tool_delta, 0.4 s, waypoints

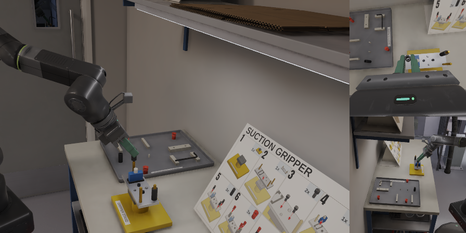R -95 478 883, 55 80 24, 40 0 -92, 15. Base. Camera 644, 2 38 92, 100 -6 0

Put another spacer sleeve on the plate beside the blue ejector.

R495500508500500500485 B500500500
